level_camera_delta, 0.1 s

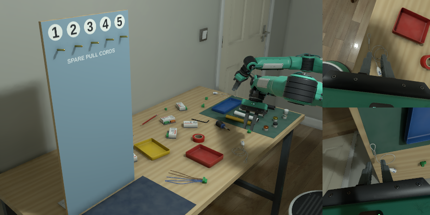R 487 768 2068, -31 90 29, -68 0 -73, 22. L 400 700 1372, -28 86 -43, -84 -1 54, 22. Base. Camera 1608, 0 40 92, 100 0 0

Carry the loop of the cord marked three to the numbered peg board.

R498510507503497504500 L509527502501486499500 B500500500
